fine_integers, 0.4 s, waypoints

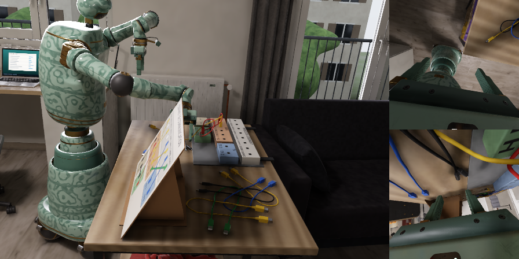R 561 -450 54, 0 -76 -66, 100 -1 0, 54. L 345 -50 240, 0 0 -100, 0 -100 0, 110. Base. Camera 539 -1718 582, 5 93 -36, 100 -3 6
56070,-44974,5444,17217,17046,-7824,5374,34520,-4994,24025,-31410,-25,15,11000,0,0,0

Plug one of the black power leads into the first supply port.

57934,-45732,3134,16851,17335,-7699,1572,34531,-4999,24013,-31411,-25,11,11000,0,2,0
